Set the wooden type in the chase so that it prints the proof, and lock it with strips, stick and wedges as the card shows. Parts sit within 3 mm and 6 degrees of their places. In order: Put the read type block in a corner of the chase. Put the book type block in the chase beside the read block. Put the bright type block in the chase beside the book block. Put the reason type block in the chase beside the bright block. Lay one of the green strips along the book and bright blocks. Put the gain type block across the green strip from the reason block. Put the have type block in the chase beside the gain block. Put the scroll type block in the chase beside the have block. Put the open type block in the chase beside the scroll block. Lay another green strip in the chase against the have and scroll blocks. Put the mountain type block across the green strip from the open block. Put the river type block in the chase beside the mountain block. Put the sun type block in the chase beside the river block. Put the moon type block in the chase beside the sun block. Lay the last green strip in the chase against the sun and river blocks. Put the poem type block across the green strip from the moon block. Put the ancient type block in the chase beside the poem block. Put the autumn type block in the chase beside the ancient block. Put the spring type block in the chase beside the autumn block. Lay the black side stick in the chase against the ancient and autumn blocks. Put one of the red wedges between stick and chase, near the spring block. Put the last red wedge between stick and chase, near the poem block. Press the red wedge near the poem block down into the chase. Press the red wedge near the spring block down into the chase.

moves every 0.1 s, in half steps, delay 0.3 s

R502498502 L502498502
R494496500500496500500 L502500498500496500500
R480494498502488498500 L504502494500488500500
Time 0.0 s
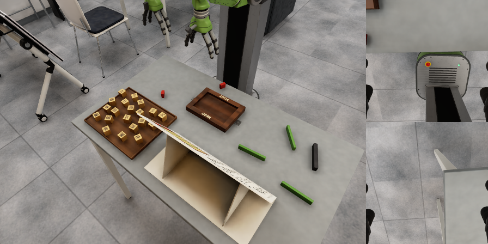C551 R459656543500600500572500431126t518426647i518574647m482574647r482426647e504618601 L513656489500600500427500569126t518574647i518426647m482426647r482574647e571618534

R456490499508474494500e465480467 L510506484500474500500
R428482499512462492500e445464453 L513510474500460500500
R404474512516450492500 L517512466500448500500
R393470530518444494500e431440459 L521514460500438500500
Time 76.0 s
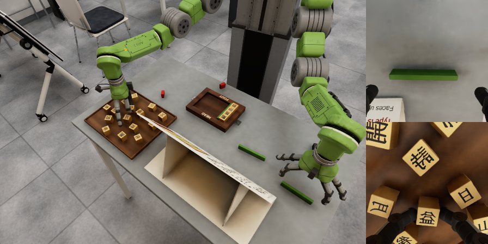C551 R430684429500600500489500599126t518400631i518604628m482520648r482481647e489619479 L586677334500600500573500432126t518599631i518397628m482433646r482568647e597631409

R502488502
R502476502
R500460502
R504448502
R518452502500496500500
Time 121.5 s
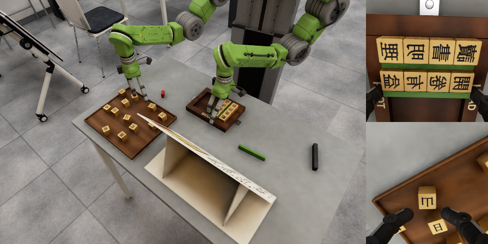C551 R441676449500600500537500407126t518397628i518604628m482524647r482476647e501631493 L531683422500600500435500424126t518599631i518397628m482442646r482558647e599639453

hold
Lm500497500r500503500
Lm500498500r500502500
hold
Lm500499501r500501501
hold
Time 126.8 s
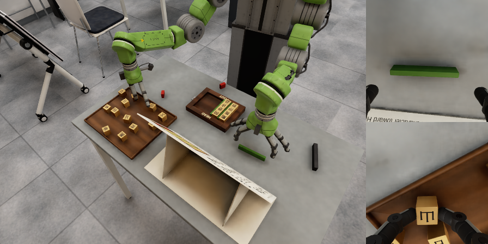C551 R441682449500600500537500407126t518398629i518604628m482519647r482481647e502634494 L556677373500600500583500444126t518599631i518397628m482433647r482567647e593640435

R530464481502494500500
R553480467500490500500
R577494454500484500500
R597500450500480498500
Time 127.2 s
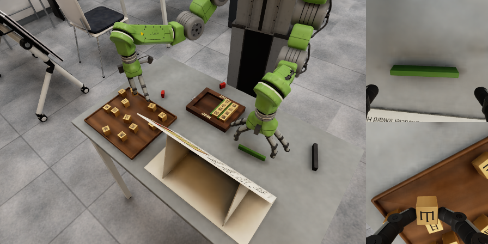C551 R443673447500600500539500408126t518398629i518604628m482519647r482481647e502631493 L556677373500600500583500444126t518599631i518397628m482433647r482567647e593640435

R607500454500480498500
R615498462500480498500
R619498468500478498500
R622500476500478498500
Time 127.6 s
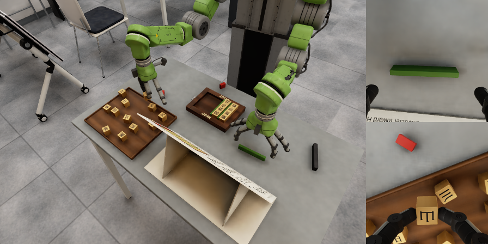C551 R460672438500600501549501413126t518398629i518604628m482519647r482481647e508631493 L556677373500600500583500444126t518599631i518397628m482433647r482567647e593640435

R622502482500478498500 L500498502
R622502486500480498500e522496524
R622504488500480496500e518494520
R610506490498480496500e512502512
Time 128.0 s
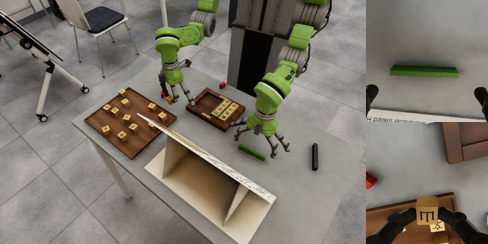C551 R489672430499600501564502423126t518398629i518604628m482519647r482481647e517632498 L556677373500600500583500444126t518599631i518397628m482433647r482567647e593640435

R594508492498484496500e508508504
R568506493500488498500e504506498
R542506495500492498500e502504496
R518502500
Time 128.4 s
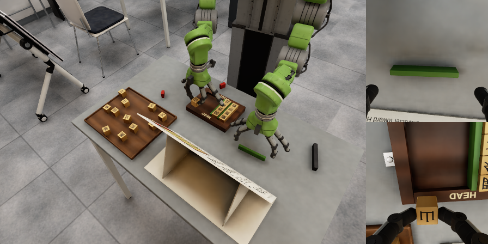C551 R510673428499600501573501432126t518398629i518604628m482519647r482481647e520632501 L556677373500600500583500444126t518599631i518397628m482433647r482567647e593640435

R504500502
hold
hold
R498502502
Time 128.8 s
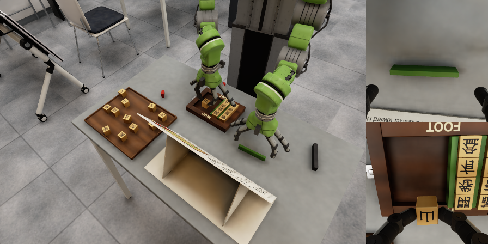C551 R518674427500600501576501435126t518398629i518604628m482519647r482481647e520633501 L556677373500600500583500444126t518599631i518397628m482433647r482567647e593640435

R498506502
R498522502
R498534502
R500534502
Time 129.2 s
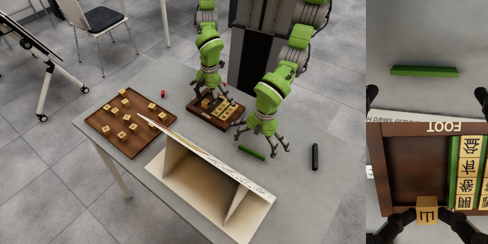C551 R517675427500600501576500435126t518398629i518604628m482519647r482481647e520633501 L556677373500600500583500444126t518599631i518397628m482433647r482567647e593640435

R500526502498500500500
R500516502
R500508502
hold
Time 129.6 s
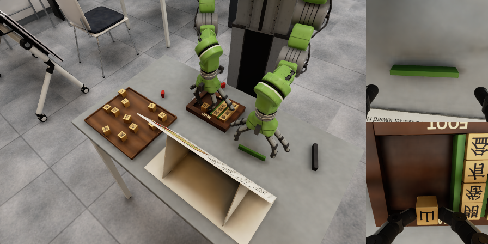C551 R517682427500600501576500435126t518398629i518604628m482519647r482481647e520636502 L556677373500600500583500444126t518599631i518397628m482433647r482567647e593640435

hold
hold
Rt500505505m500504500r500496500
Rt500501500m500504499r500496499
Rt500499499
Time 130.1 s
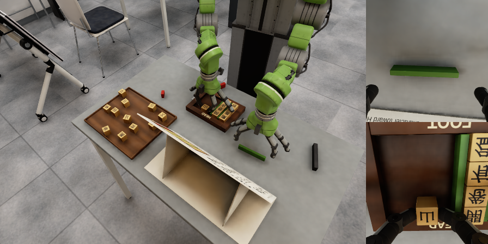C551 R517683427500600500576500435126t518398629i518604628m482518647r482481647e520637502 L556677373500600500583500444126t518599631i518397628m482433647r482567647e593640435

Rt500496497m500505500r500495500
Rt500499499m500503500r500497500
Rt500499499
Rt500499499m500503501r500500501
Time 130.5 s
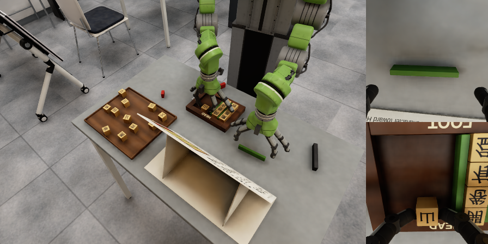C551 R517683427500600500576500435126t518397629i518604628m482522646r482477646e520637502 L556677373500600500583500444126t518599631i518397628m482433647r482567647e593640435

Rt500499499m500504501r500501500
hold
Rm500504501
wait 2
R502492500
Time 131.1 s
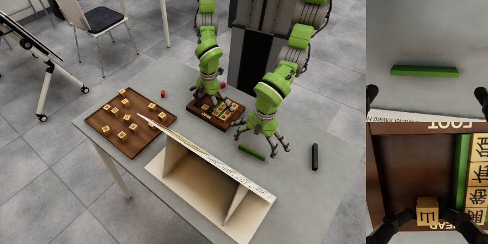C551 R517683427501600500576500435126t518397628i518604628m482524647r482476646e520637502 L556677373500600500583500444126t518599631i518397628m482433647r482567647e593640435

R502482502
R498470502500498500500m500502501
R492462504500492500500m500499500
R476466506500480500500m500498499
R458476509500466500500
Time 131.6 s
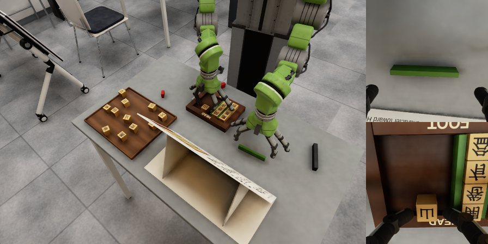C551 R517679427501600500577500436126t518397628i518604628m482527647r482476646e520636502 L556677373500600500583500444126t518599631i518397628m482433647r482567647e593640435

R438488511500450500500m500498499
R422496514500436502500
R412500514500430502500
R410500514500428502500
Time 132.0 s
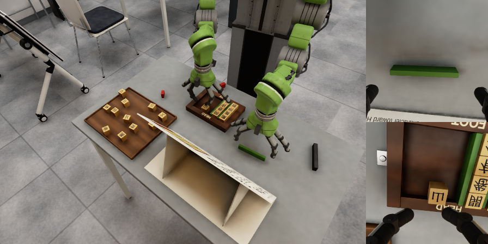C551 R508674429501600500590499456126t518397628i518604628m482525647r482476646e520632502 L556677373500600500583500444126t518599631i518397628m482433647r482567647e593640435

R408500512500428502500
R410500510500428502500
R410498508500426502500
R410498506500426502500
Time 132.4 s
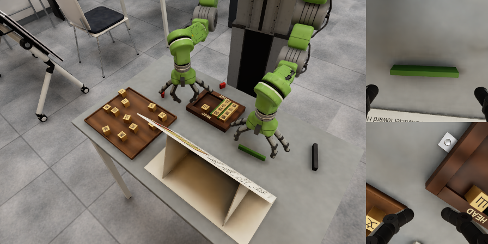C551 R489674431501600500600499508126t518397628i518604628m482525646r482476646e518628500 L556677373500600500583500444126t518599631i518397628m482433647r482567647e593640435

R410500504498428502500
R414502504498430502500
R422506504500434504500e468482477
R434508501500444504500e470484479
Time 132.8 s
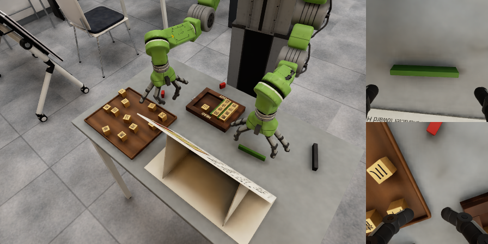C551 R472674432501600501585498553126t518397628i518604628m482525646r482476646e514625496 L556677373500600500583500444126t518599631i518397628m482433647r482567647e593640435

R454506501498460502500e478492484
R472504501498476502500e486498490
R488502500498488502500e494500496
hold
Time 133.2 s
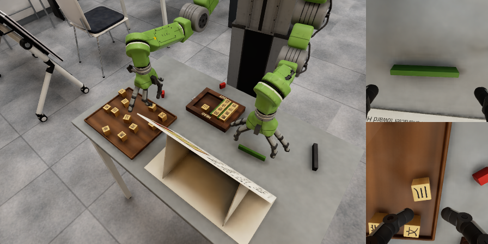C551 R455676433501600501551499586126t518397628i518604628m482525646r482476646e506621490 L556677373500600500583500444126t518599631i518397628m482433647r482567647e593640435

hold
hold
R502510502
R500520502
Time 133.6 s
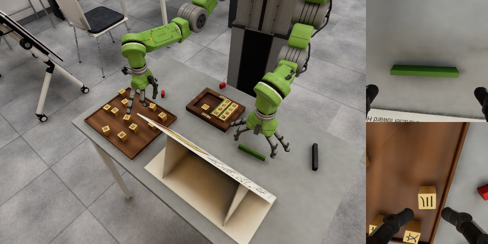C551 R454676432500600500546500589126t518397628i518604628m482525646r482476646e505621490 L556677373500600500583500444126t518599631i518397628m482433647r482567647e593640436

R500528502500502500500
R500530502
R500524502
R500514502
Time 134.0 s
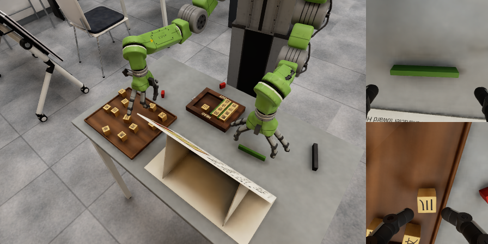C551 R454679432500600500547500588126t518397628i518604628m482525646r482476646e505622490 L556677373500600500583500444126t518599631i518397628m482433647r482567647e593640436

R502506502
hold
hold
hold
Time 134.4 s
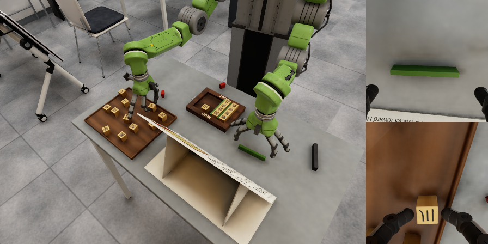C551 R454684433500600500547500588126t518397628i518604628m482525646r482476646e505624490 L556677373500600500583500444126t518599631i518397628m482433647r482567647e593640436

Rt500503503m500496501r500504501
Rt500500501
Rm500496501
Rt500498498m500494499r500506499
Rm500495499r500505499
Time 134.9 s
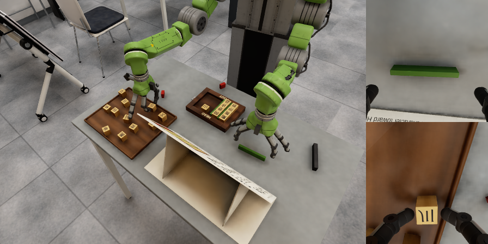C551 R454684433500600500547500588126t518398630i518604628m482522647r482478647e505624490 L556677373500600500583500444126t518599631i518397628m482433647r482567647e593640435

Rm500495499r500505499
Rm500493499r500506499
Rr500507498
Rm500492498
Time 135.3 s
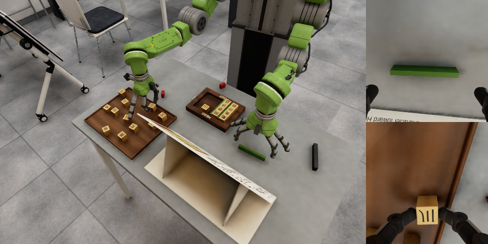C551 R454684433500600500547500588126t518396628i518604628m482520647r482481647e505624490 L556677373500600500583500444126t518599631i518397628m482433647r482567647e593640435

Rr500508497
hold
hold
R500490502
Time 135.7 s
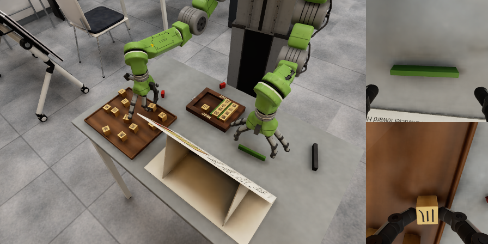C551 R454684433500600500547500588126t518396628i518604628m482519648r482481647e505624490 L556677373500600500583500444126t518599631i518397628m482433647r482567647e593640435

R500478502
R502460502
R504446502500502500500
R514450502500510500500
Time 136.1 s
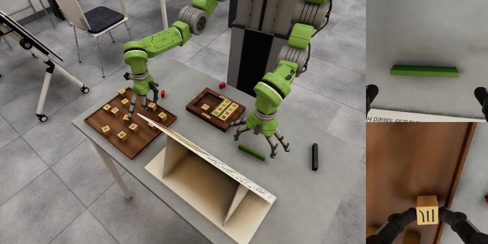C551 R454683433500600500547500588126t518396628i518604628m482519648r482481647e505624490 L556677373500600500583500444126t518599631i518397628m482433647r482567647e593640435

R530464503502522500500
R552482505502540500500
R572494507500556500500
R590498506500568500500
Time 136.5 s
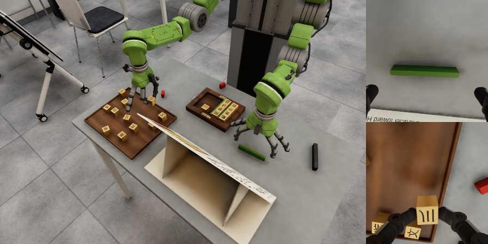C551 R456673433499600500554500584126t518396628i518604628m482519648r482481647e507620491 L556677373500600500583500444126t518599631i518397628m482433647r482567647e593640435

R600500506500574498500
R604502504500576498500
R606502504500578498500
R606500502500580498500
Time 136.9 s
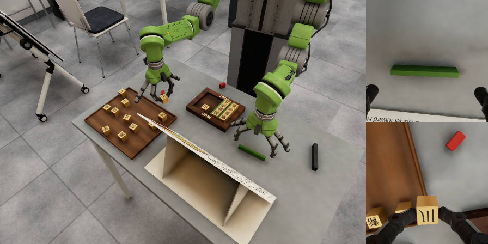C551 R472672434499600500583501555126t518396628i518604628m482519648r482481647e513623496 L556677373500600500583500444126t518599631i518397628m482433647r482567647e593640435

R606500500502578498500
R606502498502578498500
R604506496500576498500
R594508494498570496500
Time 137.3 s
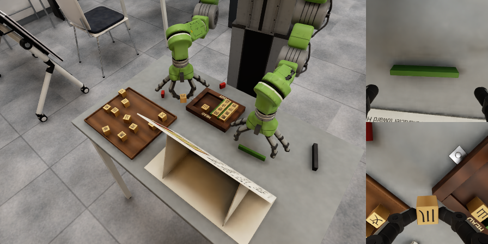C551 R497672434499600500600501493126t518396628i518604628m482519648r482481647e520628505 L556677373500600500583500444126t518599631i518397628m482433647r482567647e593640435

R582508494500560496500
R558506497500542498500
R536504497500526498500
R516502500500512498500
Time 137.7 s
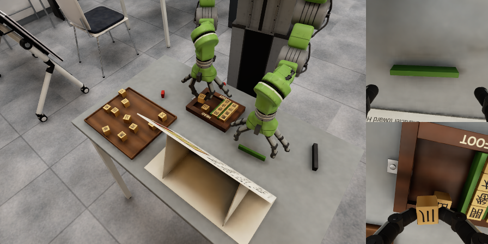C551 R517673433499600501583501444126t518396628i518604628m482519648r482481647e521633506 L556677373500600500583500444126t518599631i518397628m482433647r482567647e593640435

R506500500500504498500
hold
R500500502
hold
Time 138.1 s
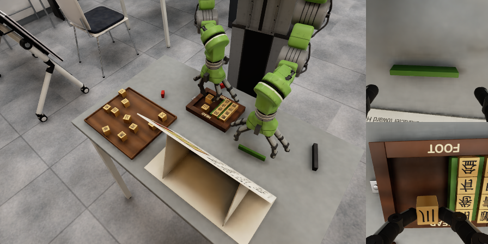C551 R522674432500600501575501434126t518396628i518604628m482519648r482481647e521634505 L556677373500600500583500444126t518599631i518397628m482433647r482567647e593640435

R500508502
R500518502
R500524502500500498500
R500528502
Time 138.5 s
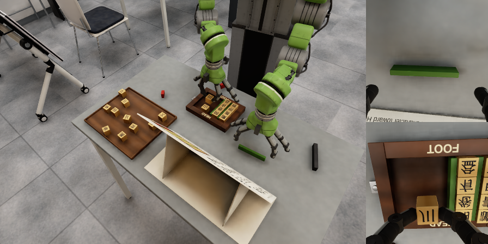C551 R522674432500600501575500434126t518396628i518604628m482519648r482481647e521634505 L556677373500600500583500444126t518599631i518397628m482433647r482567647e593640435

R500528502
R500524504
R500514502
R500508502498502500500
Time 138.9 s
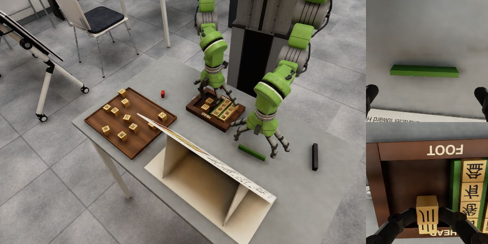C551 R522681432501600501575500434126t518396628i518604628m482519648r482481647e521638506 L556677373500600500583500444126t518599631i518397628m482433647r482567647e593640435

hold
hold
hold
Rt500503503m500504500r500496500
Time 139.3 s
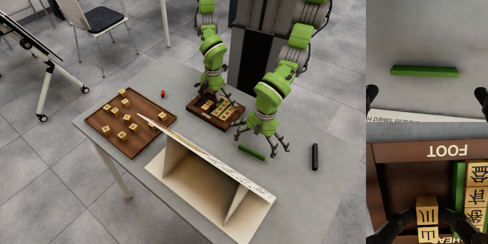C551 R522683432501600500575499434126t518396628i518604628m482519648r482481647e521639507 L556677373500600500583500444126t518599631i518397628m482433647r482567647e593640435

Rt500500501m500504499r500496499
hold
Rt500498498m500504499r500495499
Rt500499499m500503500r500497500
hold
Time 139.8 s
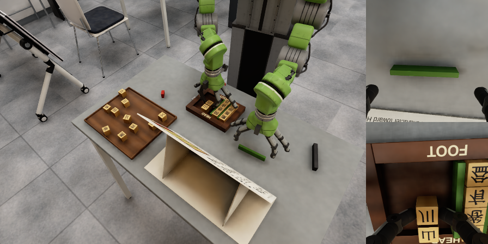C551 R522683433501600500575499433126t518398629i518604628m482521647r482478646e521639507 L556677373500600500583500444126t518599631i518397628m482433647r482567647e593640435

Rr500500501
Rm500502501
Rm500503501
hold
Rm500504501
hold
R502498502m500504501
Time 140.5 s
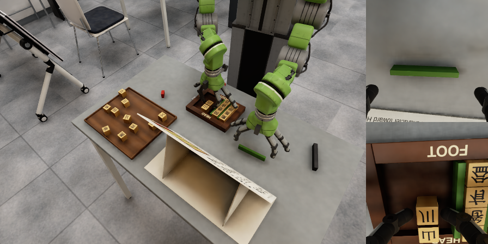C551 R522683433501600500575499433126t518396628i518604628m482524647r482475647e521639507 L556677373500600500583500444126t518599631i518397628m482433647r482567647e593640435

R502492502
R500484502
R498470502m500502500
R490460502m500498499
R470466503
R446478503500502500500m500497499
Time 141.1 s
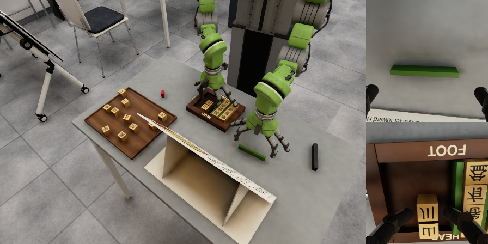C551 R521679433501600500575499433126t518396628i518604628m482528648r482475647e521638507 L556677373500600500583500444126t518599631i518397628m482433647r482567647e593640435

R420488504
R402496504502504500500
R392498506500504502500
R388498508500504502500
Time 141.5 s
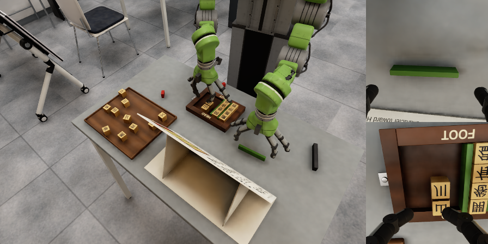C551 R510674433502600500574499433126t518396628i518604628m482525647r482475647e520634506 L556677373500600500583500444126t518599631i518397628m482433647r482567647e593640435

R388500510500504502500
R388500510500506504500
R386498510t500501500
R386498512500504504500
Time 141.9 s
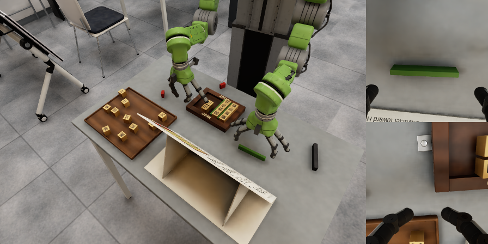C551 R490674434502600500572499431126t518396628i518604628m482525647r482475647e519633502 L556677373500600500583500444126t518599631i518397628m482433647r482567647e593640435

R388498514500504504500t500501501
R388498516500504504500t500502501
R388500518500504502500
R390502518500506502500t500501500e443478475 Le500502498
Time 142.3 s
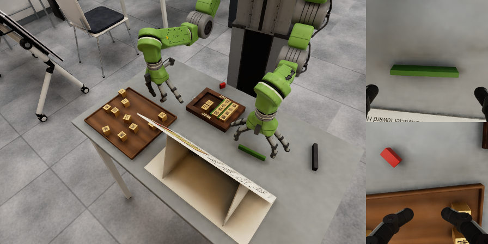C551 R463674437502600500570499428126t518397628i518604628m482525647r482475647e509631494 L556677373500600500583500444126t518599631i518397628m482433647r482567647e593640435

R400506518t500502501
R414508516498504504500t500502502
R440506513t500503502
R464504509t500503502
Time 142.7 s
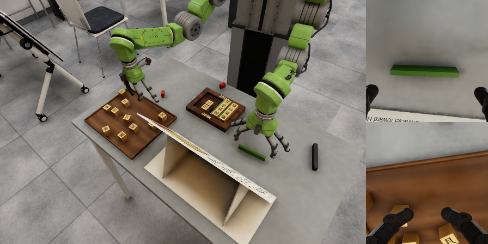C551 R442675440502600501568499426126t518399629i518604628m482525647r482475647e500629489 L556677373500600500583500444126t518599631i518397628m482433647r482567647e593640435

R486500502t500502502
Rt500503502
R502498500t500502502
Rt500501501
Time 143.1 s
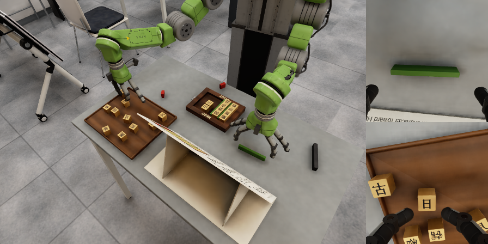C551 R430676442501600500567499425126t518403632i518604628m482525647r482475647e492627487 L556677373500600500583500444126t518599631i518397628m482433647r482567647e593640436

R500500502t500501501
R502508502t500500501
R502520500
R504528500t500499500
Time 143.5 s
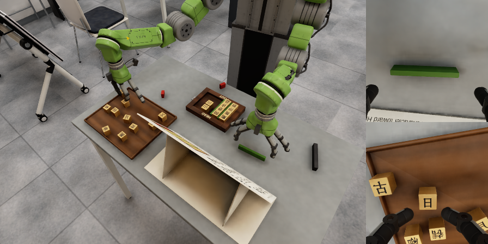C551 R430676442500600500567500425126t518404634i518604628m482525647r482475647e492627487 L556677373500600500583500444126t518599631i518397628m482433647r482567647e593640435

R502528500t500497497
R502524502t500496496
R502516502t500496497
Rt500500501
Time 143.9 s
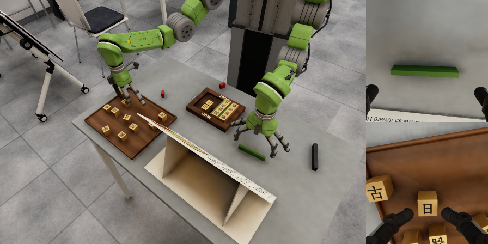C551 R430681442500600500567500425126t518404634i518604628m482525647r482475647e492629487 L556677373500600500583500444126t518599631i518397628m482433647r482567647e593640435

R502500500t500501501
Rt500498499
Rt500496496
Rt500506504m500496500r500505500
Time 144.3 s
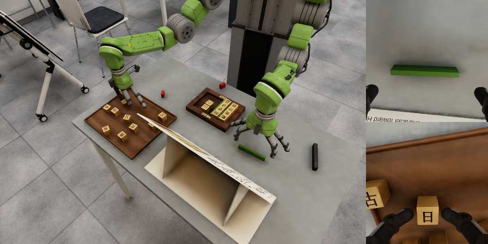C551 R430684442500600500567500425126t518401632i518604628m482525647r482475647e493630487 L556677373500600500583500444126t518599631i518397628m482433647r482567647e593640435

Rt500499498
Rt500498498m500496500
Rt500498498m500495500r500505500
Rm500495500
Rt500501501r500505499
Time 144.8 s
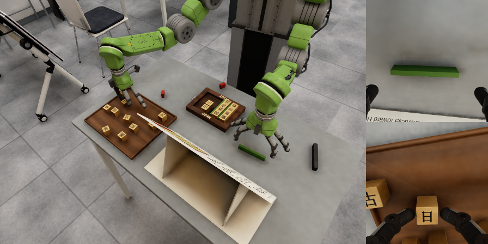C551 R430684442500600500567500425126t518401632i518604628m482522647r482479647e493630487 L556677373500600500583500444126t518599631i518397628m482433647r482567647e593640435

Rt500502502m500495500r500506499
Rm500494499r500507498
Rt500501501m500493499r500507498
Rm500492497r500508497
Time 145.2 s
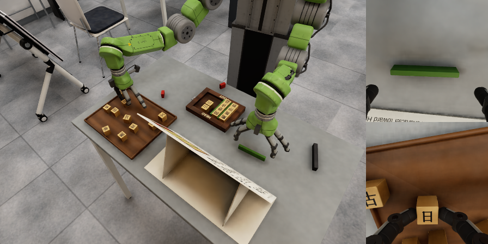C551 R430684442500600500567500425126t518402632i518604628m482520648r482481647e493630487 L556677373500600500583500444126t518599631i518397628m482433647r482567647e593640435

Rt500499499
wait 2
R502488502
R502476502
R502460502
R504448502
R510452500502490500500
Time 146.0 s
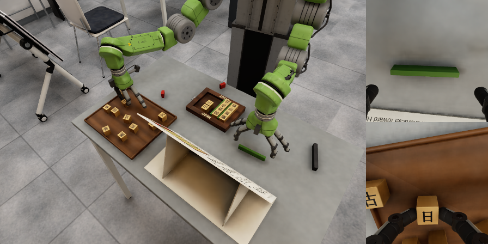C551 R430683442500600500567500425126t518401631i518604628m482519647r482481647e492629487 L556677373500600500583500444126t518599631i518397628m482433647r482567647e593640435

R520464496502478500500
R538480493500460500500
R552492491500444500500
R562498491502432498500
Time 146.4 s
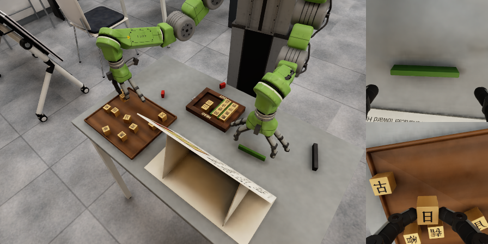C551 R432673442500600500570500429126t518401631i518604628m482519647r482481647e493626487 L556677373500600500583500444126t518599631i518397628m482433647r482567647e593640435

R568500489502424498500
R570500489500422498500
R570500489500422500500
R570500489500422500500
